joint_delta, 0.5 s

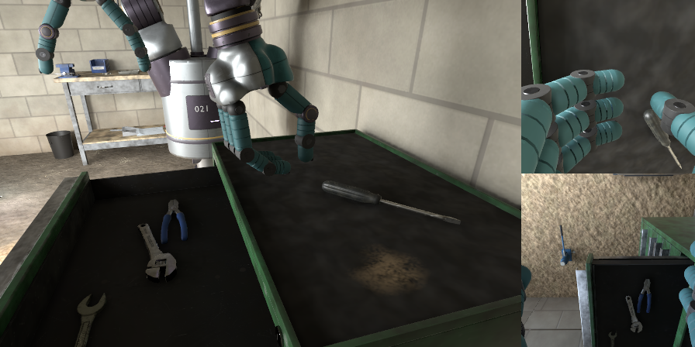R joints 2 10 -2 119 -25 53 -78, 534 -299 337, 0 0 -100, 0 100 0, 202, tips 0 -119 232, 37 116 235, 0 116 235, -37 116 235. L joints -9 77 16 38 -51 80 -54, 914 61 159, 2 26 -97, -12 96 25, 37, tips 0 72 232, 37 6 220, 0 7 220, -37 7 220. Torso joints 200. Camera 1471 -111 395, -89 23 -40, 26 97 -1

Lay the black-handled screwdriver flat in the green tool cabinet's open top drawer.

L525457480551545449764501t500500500i500500499m500500500r500500500
